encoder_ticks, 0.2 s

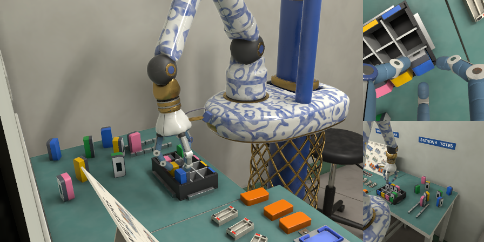R joints -23 33 2 111 14 37 -19, 434 215 96, -8 14 -99, 85 53 1, 43, tips 0 -30 146, 25 14 146, -25 15 146. Torso joints 561. Base. Camera 791 946 553, -41 -83 -38, -89 46 -4
1787,2421,2069,3315,2206,2473,1836,43,0,-30,146,25,14,146,-25,15,146,561,0,0,2048

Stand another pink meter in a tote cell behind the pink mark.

1818,2437,2075,3268,2175,2503,1768,47,0,-32,146,28,16,146,-27,16,146,561,0,0,2048
